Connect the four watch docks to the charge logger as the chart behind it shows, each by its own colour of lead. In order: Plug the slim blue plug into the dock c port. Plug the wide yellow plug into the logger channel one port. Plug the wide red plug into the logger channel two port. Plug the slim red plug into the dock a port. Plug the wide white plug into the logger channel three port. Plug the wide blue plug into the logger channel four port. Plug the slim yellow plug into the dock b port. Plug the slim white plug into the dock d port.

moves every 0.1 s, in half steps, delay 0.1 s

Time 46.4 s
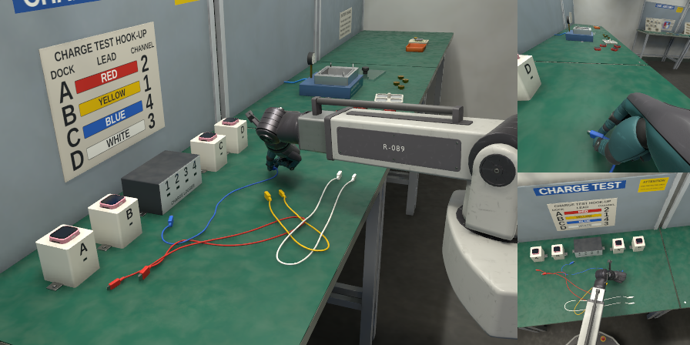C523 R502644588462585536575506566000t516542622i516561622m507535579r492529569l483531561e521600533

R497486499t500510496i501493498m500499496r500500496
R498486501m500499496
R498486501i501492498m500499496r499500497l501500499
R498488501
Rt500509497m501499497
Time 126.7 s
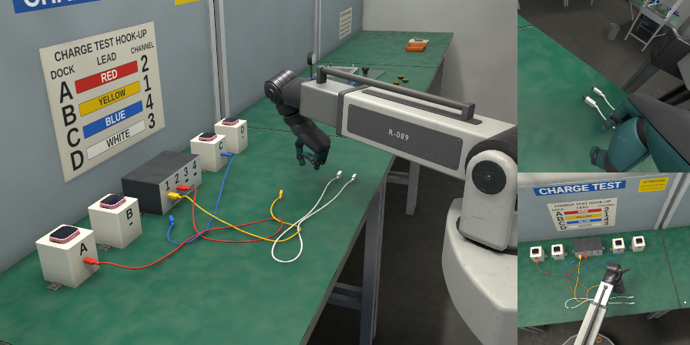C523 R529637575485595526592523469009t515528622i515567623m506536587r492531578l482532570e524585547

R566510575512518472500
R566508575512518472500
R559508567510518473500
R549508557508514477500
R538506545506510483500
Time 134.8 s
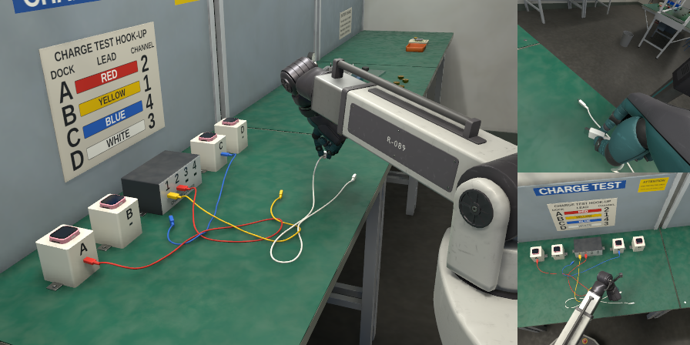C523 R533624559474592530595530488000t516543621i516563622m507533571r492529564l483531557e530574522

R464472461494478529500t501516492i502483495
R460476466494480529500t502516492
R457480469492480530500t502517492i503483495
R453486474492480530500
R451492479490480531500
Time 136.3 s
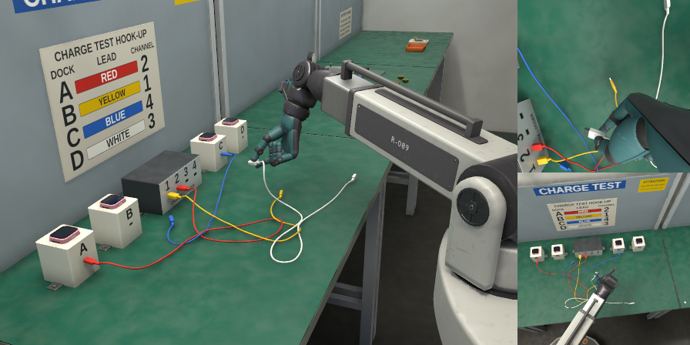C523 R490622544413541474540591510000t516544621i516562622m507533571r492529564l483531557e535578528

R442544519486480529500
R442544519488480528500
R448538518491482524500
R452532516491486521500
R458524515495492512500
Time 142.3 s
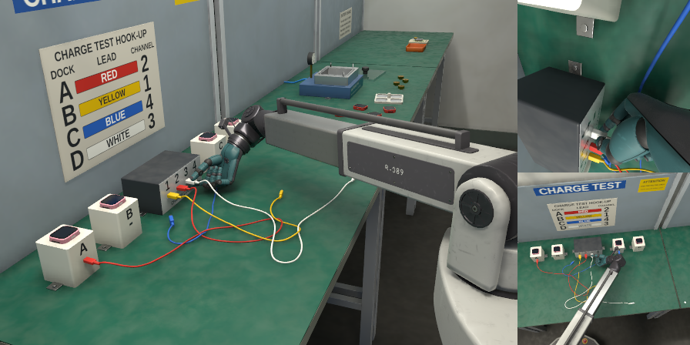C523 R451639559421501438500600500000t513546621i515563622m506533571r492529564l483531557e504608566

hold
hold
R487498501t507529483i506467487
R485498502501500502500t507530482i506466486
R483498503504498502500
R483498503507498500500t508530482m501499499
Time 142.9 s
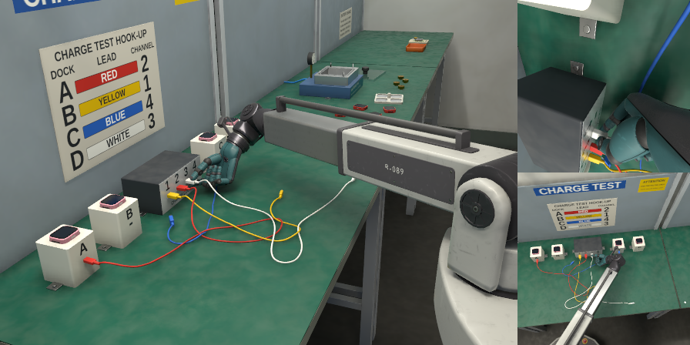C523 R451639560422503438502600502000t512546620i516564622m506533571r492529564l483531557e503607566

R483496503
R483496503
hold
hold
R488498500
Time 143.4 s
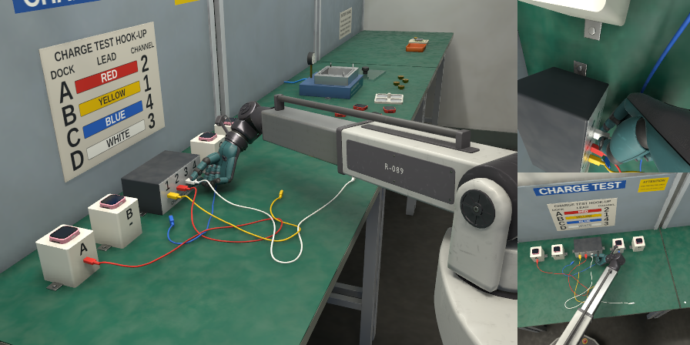C523 R450639560423505437502600505000t510547620i515564622m506533571r492529564l483531557e502606566

R495500499
R496502498
R498502497
R499502498
R499502498
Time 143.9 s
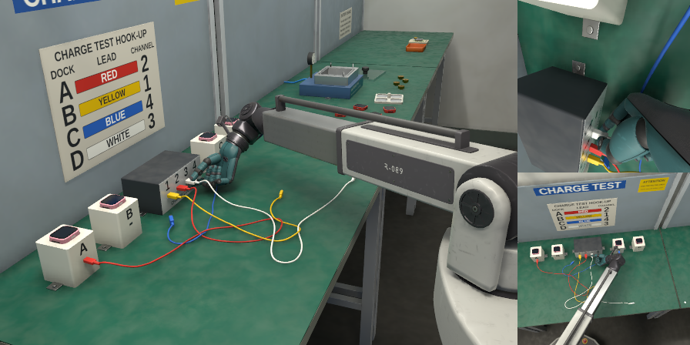C523 R451639559422505437502600505000t512546621i517563623m506533571r492529564l483531557e503607565

hold
hold
Rt507530482l500500501
Rt506519489i503474491m500500502r500500502l500500502
Rt503498498i500491498m500501509r500499506l500501509
R496500500t502483501i498503500m500502514r500501509l500502512
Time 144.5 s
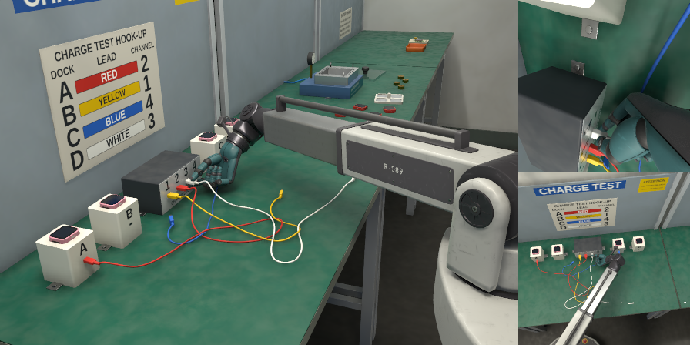C523 R451639559422504437501600505000t513545621i518563623m506534572r492528566l482531558e504607565

Rt502481501i498506500
Rt501484501i498507500r499501504
Rt501494501i499504501m500501503r499501503l500501504
Rt500499500i499500500m500501502
Rt500501500i500499500r500501502l500500502
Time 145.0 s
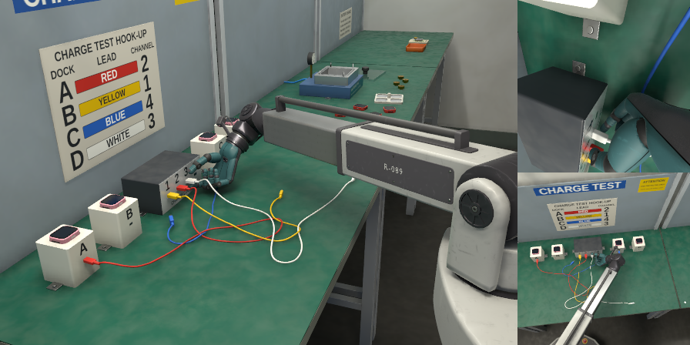C523 R451639559422504437501600505012t515526622i515569623m506536586r491530577l482532569e504607565

Rr500501501
R503500501t500502500
R515496510
R531488517t500508498i501494499m500499498r500500498l501500499
R549470518t499500500i500499500m499500500r500500499l501500500
R561454509t500503500i500498500m499500500
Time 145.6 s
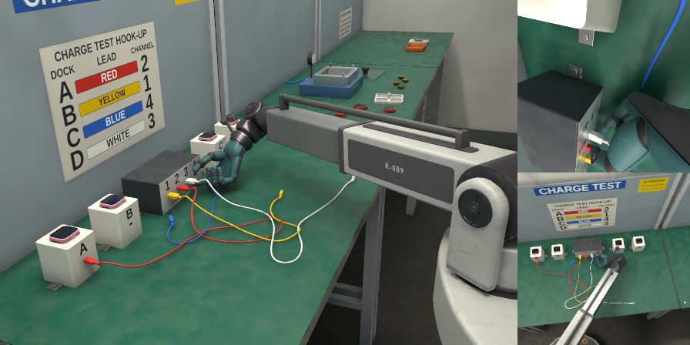C523 R454638562422504437501600505007t515529621i515567623m506536586r491531578l481532570e507606567

R547446489502504492500t501508498i501492499m500499497r500499496l501500498
R524444473504506484500t500498501i500501500m500500501r500500501l500500501
R502456464508510477500r500500501
R488470463511512471500m500501502
R483476462514514469500
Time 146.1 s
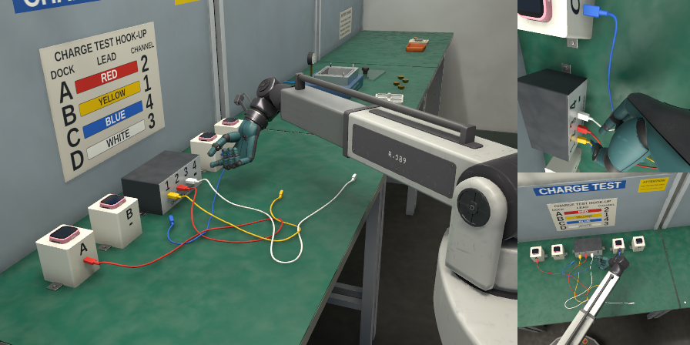C523 R464625558420515442513599509004t515531622i516565622m506536586r491531578l481532570e514590560

R481478463518514471500
R482482460519514473500
R482482460519514473500
R481484458520512475500
R478490457522512474500
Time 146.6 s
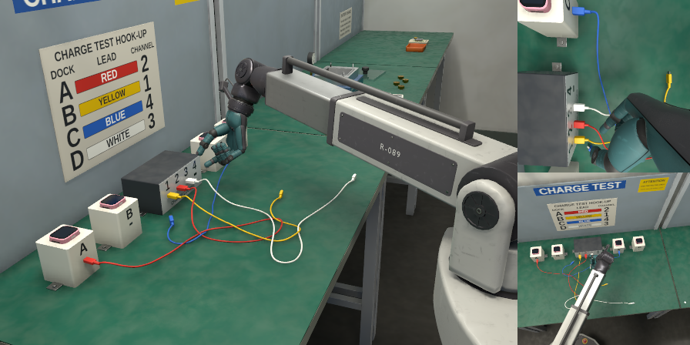C523 R460620548421545458541589520008t515528622i515567623m506536587r491531578l481532571e504576540

R477494456523512475500
R479496455523512475500
R479500455522512474500
R479504455522510474500
R479510455523510475500
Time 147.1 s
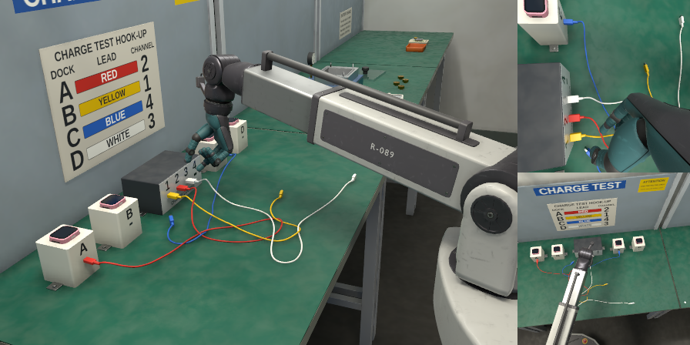C523 R455620537432570479563571531008t515528622i515567623m506536587r491531578l481532571e490569518

R477514456525512474500
R478518457525512474500
R479520459523512475500
R479524459523514475500
R480526461524514477500
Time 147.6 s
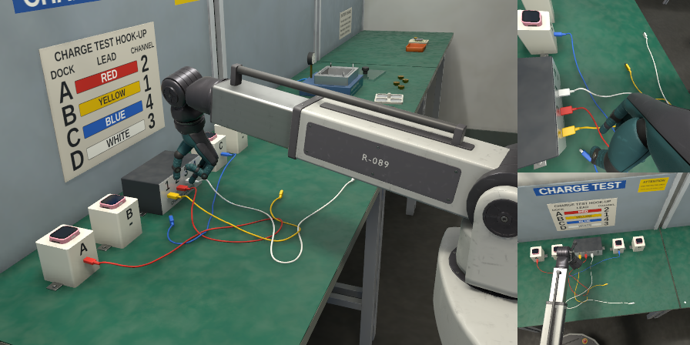C523 R450624526449586503581546537008t515528622i515567623m506536587r491531578l481532571e475572497

R481526463525514479500
R481528463525516479500
R482530464526516481500
R483530466528516484500
R486530471525514488500
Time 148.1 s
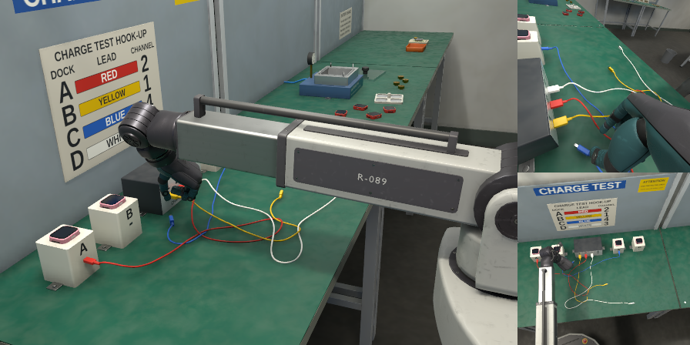C523 R446632517470590530593520532008t515528622i515567623m506536587r491531578l481532571e459584479

R487530477519512489500
R490528490512508493500
R491526501507504496500
R495516503
hold
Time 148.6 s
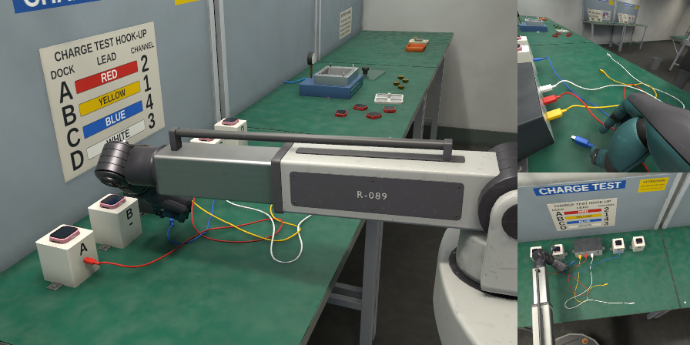C523 R443639513481586547596508525008t515528622i515567623m506536587r491531578l481532571e450595471

R500500500500500500500
hold
R499502503
R495510515501502502500
R490520527
R491524524
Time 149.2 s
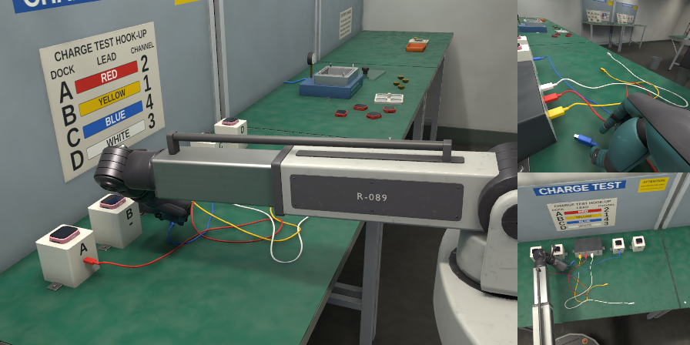C523 R443641515481586548597508524008t515528622i515567623m506536587r491531578l481532571e449597472

R493524516
R496520509
R498514508
R497508506
R496506505
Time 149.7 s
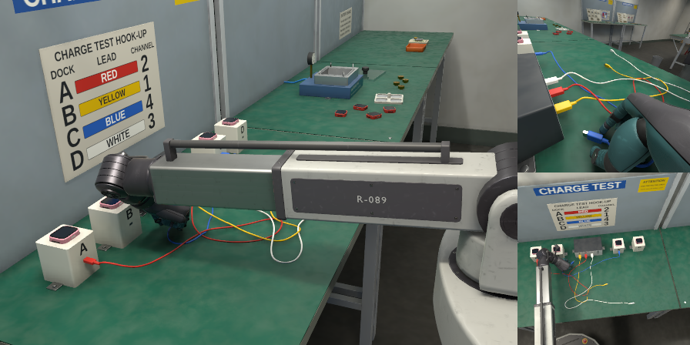C523 R441647519481586548597508524008t515528622i515567623m506536587r491531578l481532571e447602475

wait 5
R501502502
hold
hold
hold
R500502500503500501500t500505500
R500502500504500500500t500506500i500499500
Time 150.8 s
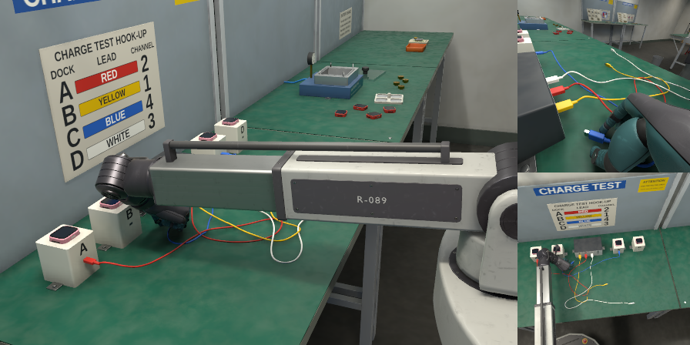C523 R441647519481585548597508524008t515529622i516566623m506536587r491531578l481532571e447602476

Rt500506500
Rt500505500
Rt500504500i500498500
R498502501t500505500
Rt500505500
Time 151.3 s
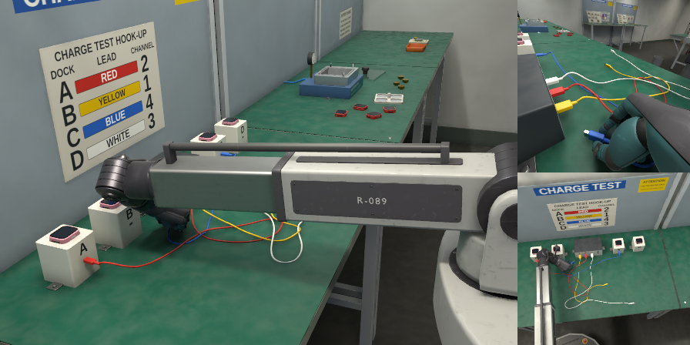C523 R441647519481585550597507524000t515537622i516565623m506536587r491531578l481532571e447603475

Ri501496499
R501504502t500505499i501495499
Rt499505499i500499500
Rt499505498i499504501
Rt500512495i500496499m500499497r500499497l501500498
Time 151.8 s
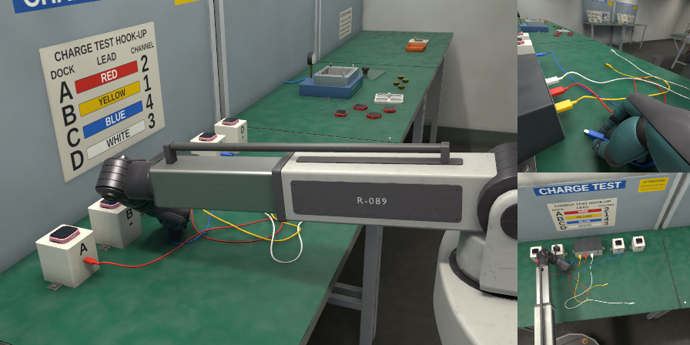C523 R441647519481584550597508525000t516539623i516562622m506537587r491531578l481532571e447603475

Rt501518491i502487496m501498496r500499496l502499496
Rt501517492i502485496m501498496r500499496
Rm500498496r500499496l502500496
Rt501515493m500498496r500499496l502500496
Rm500498496r500499496l501500496
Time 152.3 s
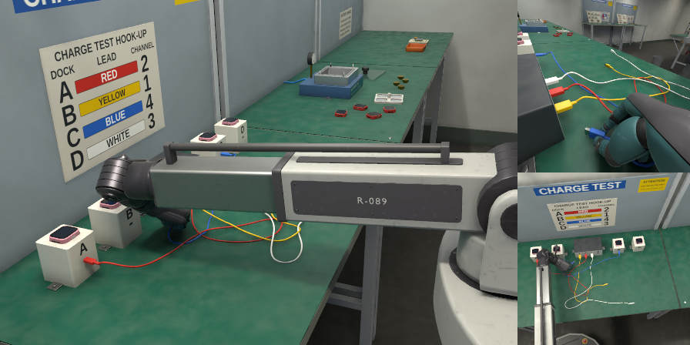C523 R441647519481585550597507524000t516543621i516562622m506536584r492530574l483531565e447603475

R498502501m500498496r500499496l501499496
R498496501i503485496m500498496r500499496l501499496
R498488501m501498496r500499496
R498478501t500510496i501490498m501499496r500499496l500500498
R498472501t499505498i499495499m501499496r500500496
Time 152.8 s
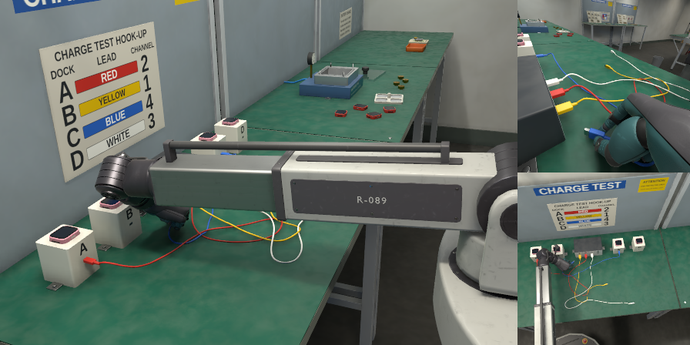C523 R441646519481585550597507524000t517543621i517562622m506535582r492528568l484530559e447602475

R498472501i500495499m500499496l500501499
R500478500m500499496
R500488500t500507498m500499496r500501498
Rt500509498i501493499m500499496r500501498
Rm500499496
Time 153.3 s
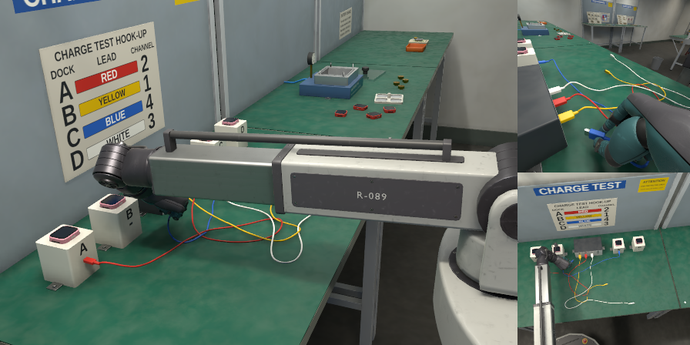C523 R441640519481585550597507524000t516542622i516562622m507535577r492529565l483531557e447597475

hold
R501496502t501510496m500499496r499500498
R504486507495498503500
R509474511488494507500
R515468519481492511500
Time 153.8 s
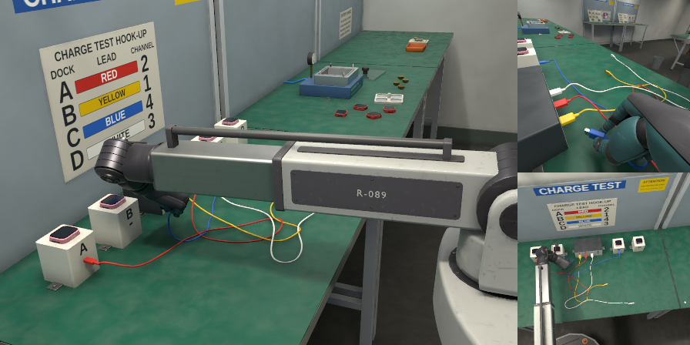C523 R442638520479586547596510525000t516542622i516562622m506534573r492529565l483531557e448595476

R521466525477490513500
R523470528475486517500
R524476530472486520500m501499498
R527480531473488522500
R527480531474488524500t501510496i501492498
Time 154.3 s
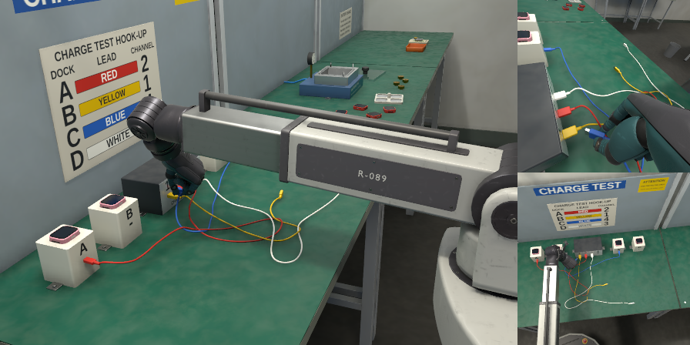C523 R447630526461589524590531531000t516542622i516562622m507533572r492529565l483531557e462582488

R528484532477488525500i501493498
R529486534478488526500i501492498
R531488533476490527500t501512495i501490497r500500498
R531490533476492527500t502513494i502487497
R532492535479494528500t501509497i501493499
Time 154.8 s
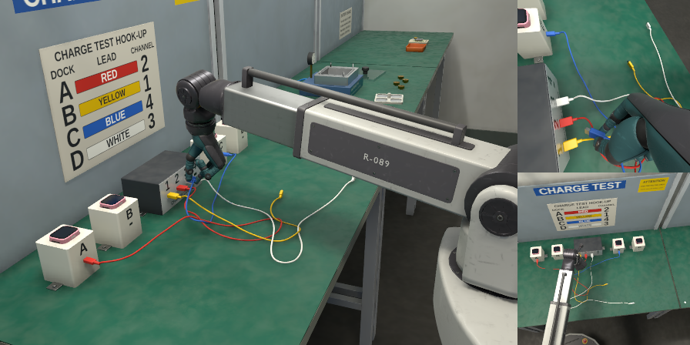C523 R455626534439579500576558530000t516543622i516562622m507533572r492529565l483531557e482574505

R532494535479494528500t501508497
R532498535477494529500t501510496i502490498
R531500538477494529500t501510496i501492498
R531502538479494528500
R532506535479494528500t501509497
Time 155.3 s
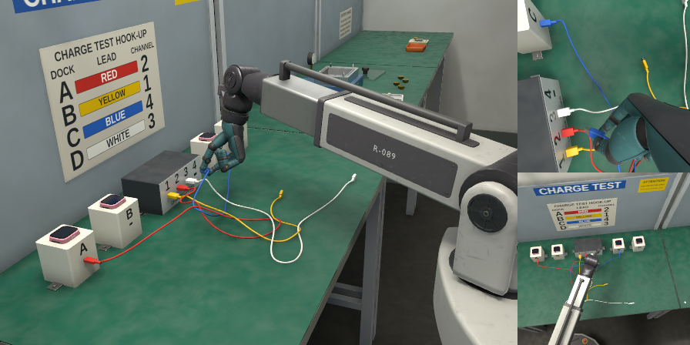C523 R463624543421558481555581519000t516543622i516562622m507533572r492529564l483531557e502575522

R531510533479494528500
R529512534480492530500t501511495i502489497
R529514534483492531500t500509496i501493498
R528516532483492531500t500511495i501491498
R527520531486490531500t501508497i501492499
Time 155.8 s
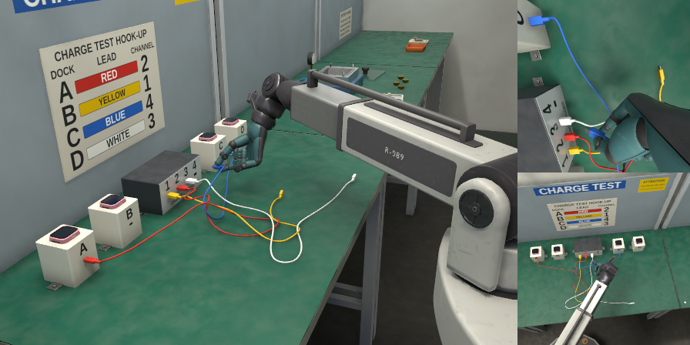C523 R471626551410529467529596506000t516543622i516563622m507533572r492529564l483531557e519585539

R524524530488492532500t501508497
R518530527491494528500
R510532522493494525500
R497526518497496515500
R486520515500498507500
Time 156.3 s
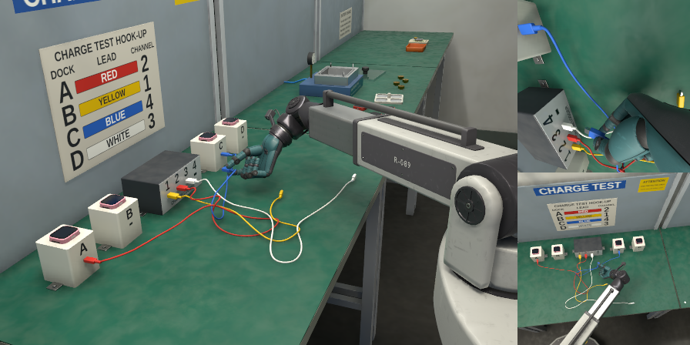C523 R476633558409501459502600498000t516543622i516562622m507533572r492529564l483531557e531601552

R486512508499500503500
hold
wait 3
R497500499
hold
hold
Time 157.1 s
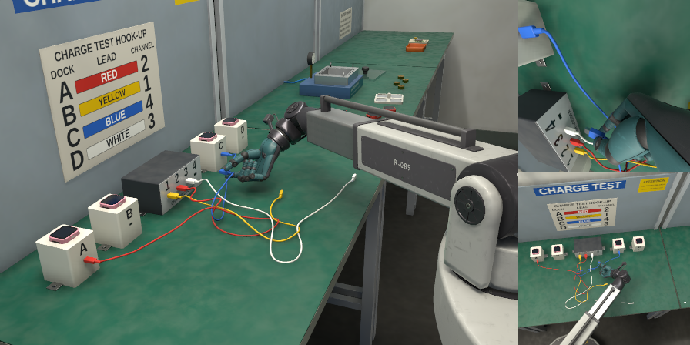C523 R474634560409499459500600497000t516543622i516562622m507533572r492529564l483531557e530605555

R497498499
hold
R497500499
hold
R487506505503496501500
R469510513505492501500
R456514520505490501500
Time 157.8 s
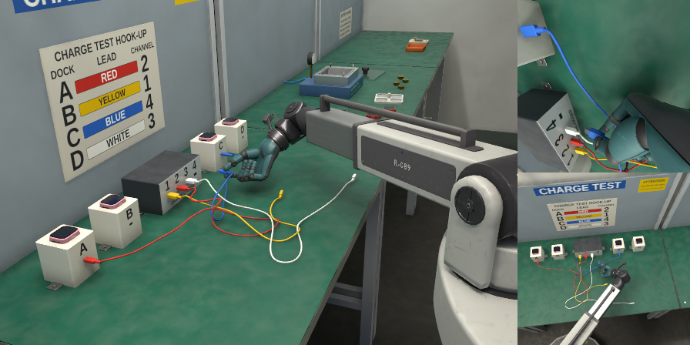C523 R473635560409499458500600498000t516543622i516562622m507533572r492529564l483531557e529605556

R450516522505490501500
R455516519505492501500
R467512514505494501500
R480506509503496501500t500510496
hold
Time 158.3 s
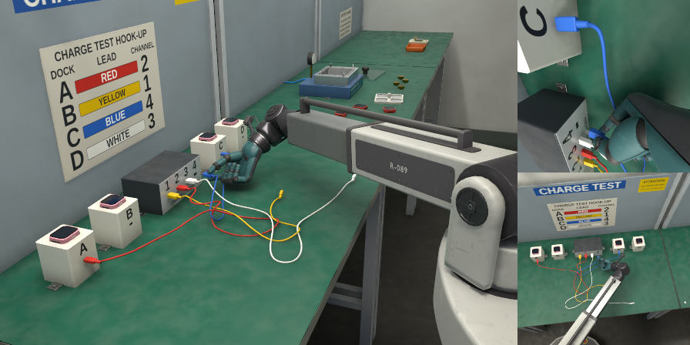C523 R462638565413500451498600503000t516543622i516562622m507533572r492529564l483531557e518608564

hold
hold
hold
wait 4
R494504501
R489506504499500498500
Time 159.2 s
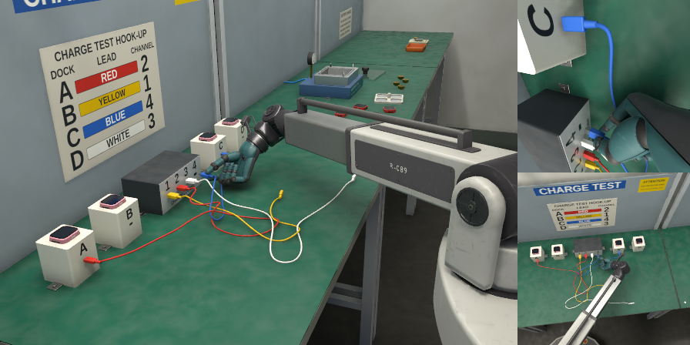C523 R461639566413500450498600503000t516543622i516562622m507533571r492529564l483531557e517608564

R487504505
R490500503
R494500501
R495500499
R494500497
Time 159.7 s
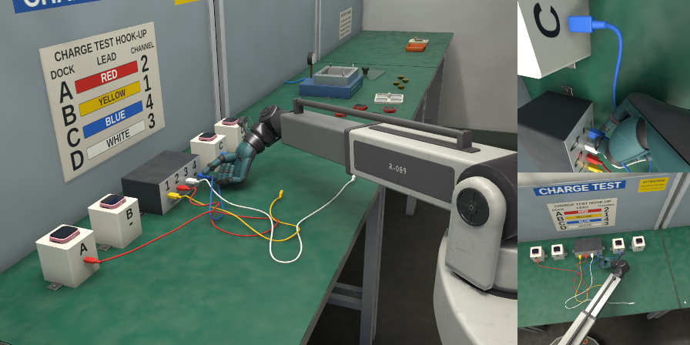C523 R459640567413500450499600503000t516543622i516562622m507533571r492529564l483531557e515609566

R494500497
R495500499500498500500
R494500501500494500500
R494498506500490500500
R495498507500484500500t500511496i501491498
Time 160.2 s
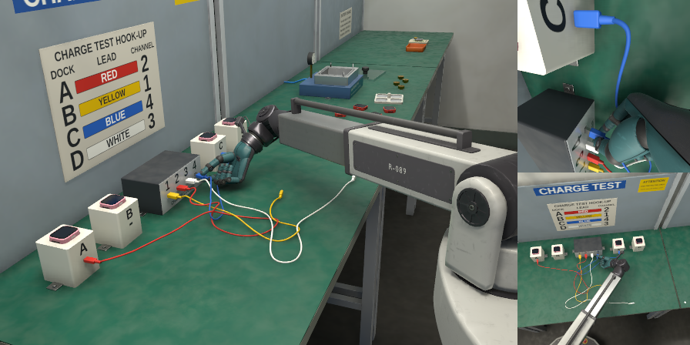C523 R458639567415500447499600503000t516543622i516562622m507533571r492529564l483531557e513609566

R494500510500480500500t501513495i502489498
R494500513500480500500t501515494i502487497
R495498507500486500500t502517493i502485496
R495498503t503519492i503484496
Rt503520491i503482495
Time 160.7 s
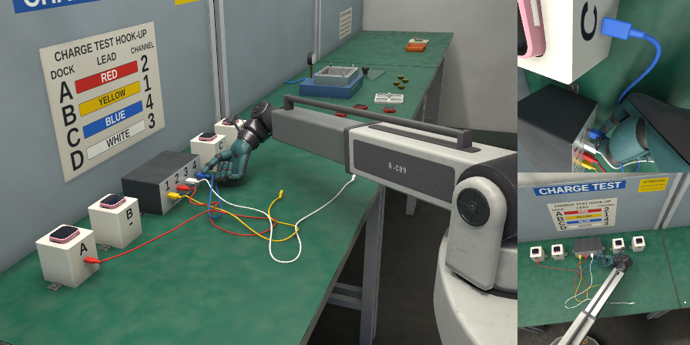C523 R458639568424500435499600502000t515543622i516562622m507533571r492529564l483531557e509609575

hold
Rt503524488i503478493
R493498500497502502500t504528485i505473490
R491500501494502501500t504529484
R490500503i505472489
hold
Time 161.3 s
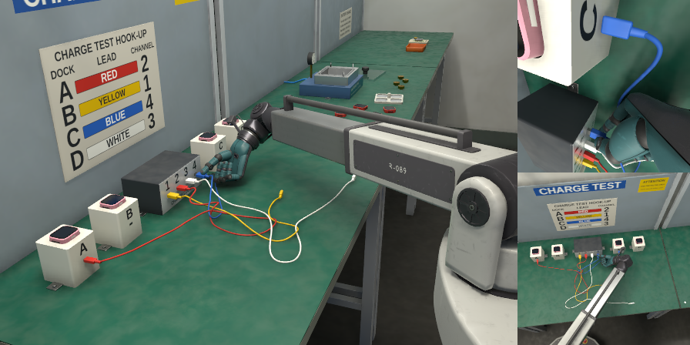C523 R457639568423498436498600500000t514544622i516562622m507534571r492529564l483531557e509610576

R489496501504502500500
R488494502508502498500
R488494502503500498500
R485496502498500501500
R485498502493500504500
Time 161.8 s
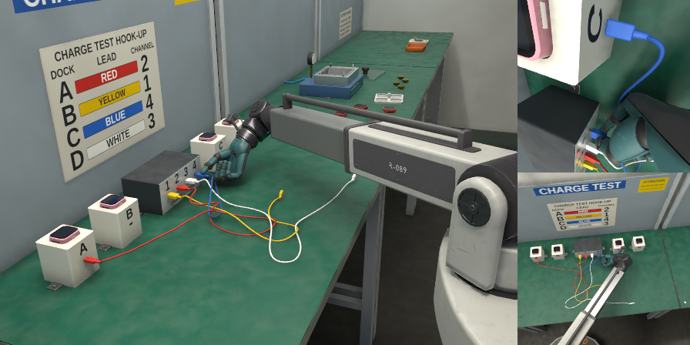C523 R457639569423501436500600502000t513545622i516563622m507534571r492529564l483531557e508609576

R485500502490502506500
R485500502492502507500
R486500503
R483496503503500501500
R487494501506500499500
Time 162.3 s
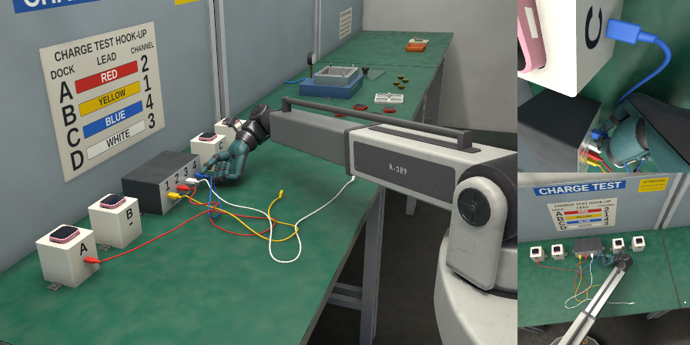C523 R456639569423495436497600496000t512545621i516563622m507534571r492529564l483531557e508611577

R488494500506500499500
hold
hold
R487496501498504504500t508530483i506468487
R486498499496506505500t508531481i506466486l501500500
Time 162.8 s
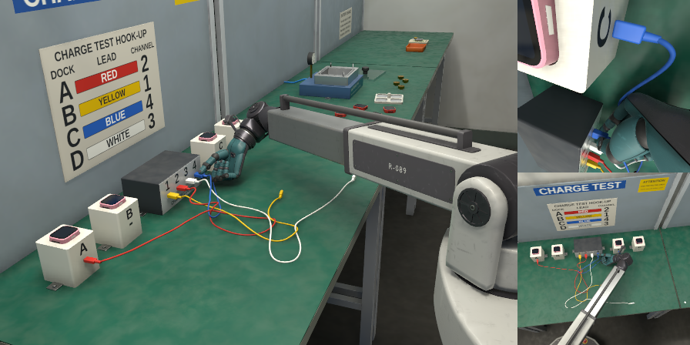C523 R455639570424498436499600499000t512545621i516563622m507534571r492529564l483531557e507610577

R484498500498506504500t509532481m500499498
R484498500501506502500
R482496501
R482496501499502503500
R482496501
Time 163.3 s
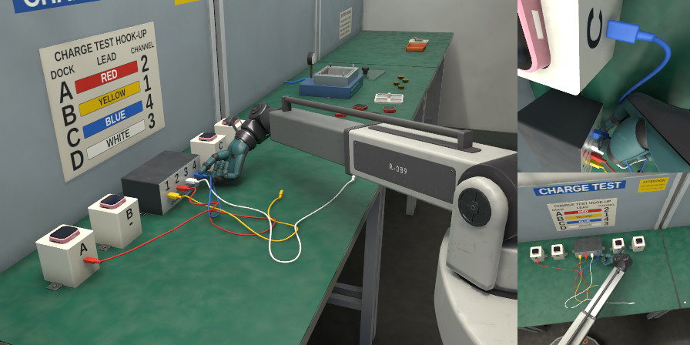C523 R455639570421496439498600497000t510546621i516563622m506534571r492529564l483531556e508610576

R482496501499502503500
hold
R484496500
hold
R489498497
R494500497
R495500496
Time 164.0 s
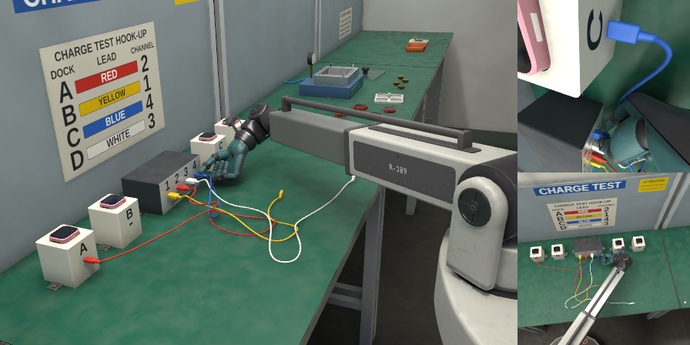C523 R455639570421495439497600496000t510546621i516563622m506534571r492529564l483531556e508611576

R497500495
R500502496
R500502496
hold
hold
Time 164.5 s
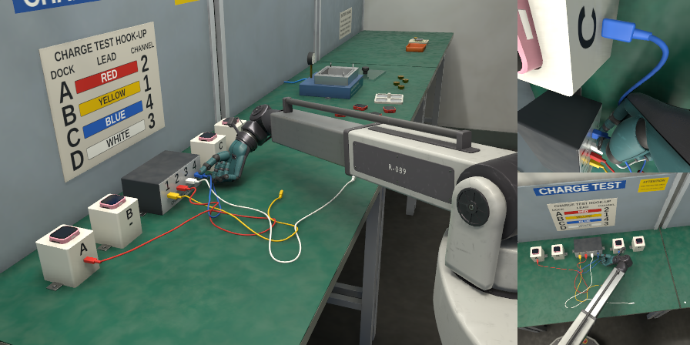C523 R455639569421495439496600496000t512545621i517563622m506534571r492529564l483531556e509611576

Rt508531481m501499499l500500501
R496500498t506521488i503475491m501500502r500500502l500500502
Rt504499497i500492498m500500507r500499505l500501509
Rt502483501i496504500m500502513r499501509l500501512
Rt501481501i494506500
Rt501484501i497507500r500501504l500501506
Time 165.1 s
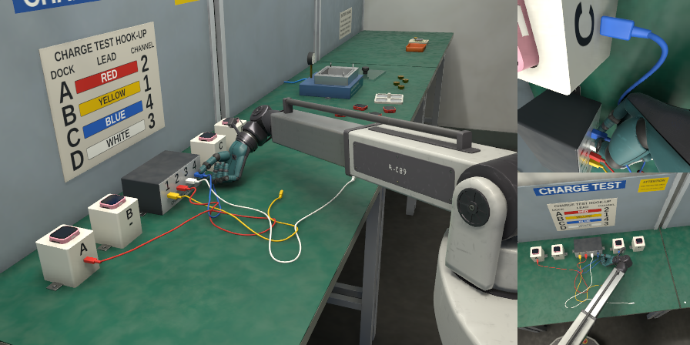C523 R455639569421495439496600496000t514540621i517563622m506534578r492528571l482531563e509611575

Rt500494500i499503500m500501503r500501503
Rm500501502r500501502
Rt500501500m500500502l500501502
Rr500501501l500501502
R501500502t500502500i500502500
R517496509t500503500i500498500
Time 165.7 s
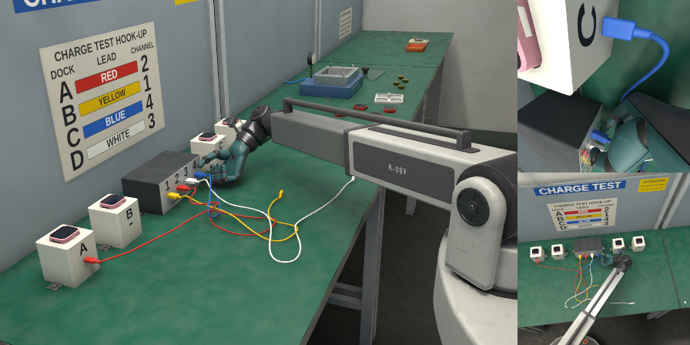C523 R455639569421495439496600496011t515526622i515569623m507536587r492531578l482532570e509611575

R535490517i500499500
R552472514i500498500
R562454508501500497500t500501500i500501500
R554448494501504490500t501507498i501494499m500500498r500499498l501500499
R539452480503508482500t500500501i500499500m500501500r500500499l500500501
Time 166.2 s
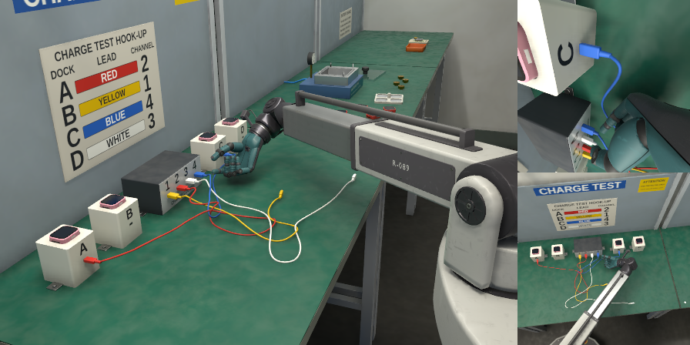C523 R466634572420496440497600497007t515529622i515568623m507536587r492531578l482533570e519606578

R527466475506512474500t500501500i500501500l500500501
R520480479508514470500t500507498i501495499m500499498r500500497l501500499
R517486481510516469500t500498500i500501500m500500501r499500500l500500501
R519488480510516469500t500499500m500500501l500500501
R519488480512516468500t500505498i500497499m500499498r500499498l501500499
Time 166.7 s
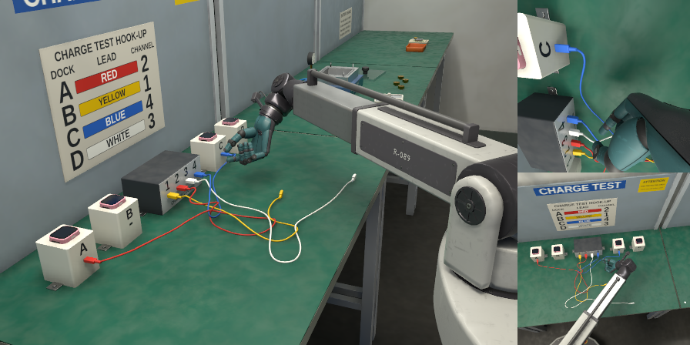C523 R475626568415519450521598501000t516535620i516563622m507536585r491531577l482532569e523590566

R519490480513516470500t501514495i502487497m500498496r501499496l502499496
R519492480514516471500t501514495i502486497m500498496
R518492478515516470500m500498496r500499496l502500496
R518494478514516469500t499486505i498515503m500501504r499501503l500501504
R519494477514516469500i498512502
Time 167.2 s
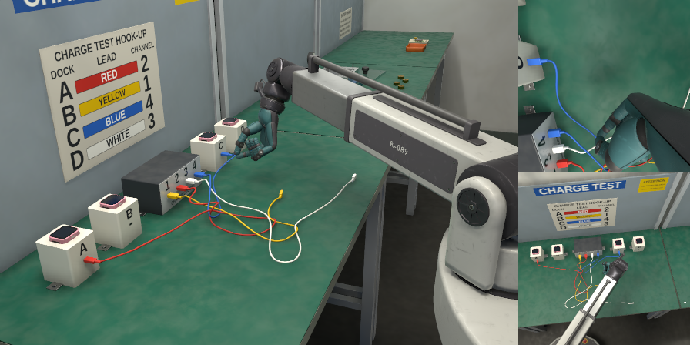C523 R481625563418547468548588507000t516543618i517555620m507535583r492530574l483531566e521578551

R519498477515516470500t499488503m500501503l500501502
R519500477515516470500i500501500m500501501l500501502
R517502477514516469500
R518504478514516469500
R516506479514514469500
